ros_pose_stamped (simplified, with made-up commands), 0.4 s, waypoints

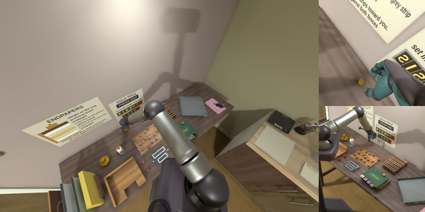R 382 577 85, 0 0 -100, 32 95 0, 38, tips 15 20 125, 21 73 126, 4 73 126, -13 73 122, -28 76 110. Base. Camera 15 176 974, 60 14 -79, 22 -97 0
pose: {position: {x: 0.3817, y: 0.5769, z: 0.0849}, orientation: {x: -0.161, y: -0.987, z: -0.002, w: 0.003}}
gripper: {position: 0.0377}
thumb: {thumb_x: 0.0149, thumb_y: 0.0202, thumb_z: 0.1247}
index: {index_x: 0.0212, index_y: 0.0728, index_z: 0.1256}
middle: {middle_x: 0.0037, middle_y: 0.0730, middle_z: 0.1256}
ring: {ring_x: -0.0127, ring_y: 0.0732, ring_z: 0.1218}
little: {little_x: -0.0278, little_y: 0.0758, little_z: 0.1096}
base: {forward: 0.0000, left: 0.0000, turn_left: 0.000}

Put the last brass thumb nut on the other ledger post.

pose: {position: {x: 0.3762, y: 0.5851, z: 0.0173}, orientation: {x: -0.162, y: -0.987, z: -0.001, w: 0.002}}
gripper: {position: 0.0378}
thumb: {thumb_x: 0.0150, thumb_y: 0.0203, thumb_z: 0.1247}
index: {index_x: 0.0213, index_y: 0.0726, index_z: 0.1255}
middle: {middle_x: 0.0037, middle_y: 0.0731, middle_z: 0.1252}
ring: {ring_x: -0.0127, ring_y: 0.0728, ring_z: 0.1217}
little: {little_x: -0.0273, little_y: 0.0751, little_z: 0.1095}
base: {forward: 0.0000, left: 0.0001, turn_left: 0.000}
